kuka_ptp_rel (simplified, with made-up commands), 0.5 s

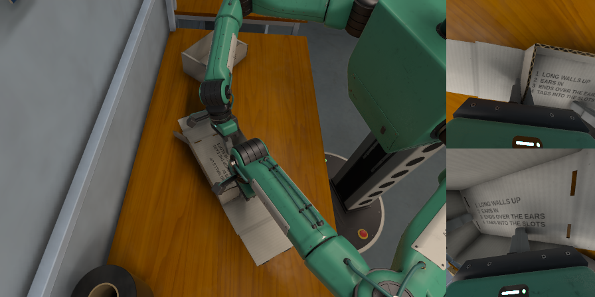R joints 83 38 -99 104 -79 60 -133, 524 -67 15, -15 41 -90, 20 -88 -43, 0. L joints 86 31 -100 107 83 -80 90, 529 89 24, 1 0 -100, 23 -97 0, 3. Torso joints 568. Base. Camera 684 395 789, -15 -52 -84, -97 24 3

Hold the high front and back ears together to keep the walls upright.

R: PTP_REL {A1 -0.02, A2 -0.04, A3 0.02, A4 -0.13, A5 0.08, A6 0.04, A7 -0.10}
L: PTP_REL {A1 -1.42, A2 -0.14, A3 -0.59, A4 -0.53, A5 -1.73, A6 1.28, A7 0.00}
L: GRIP(3.7)
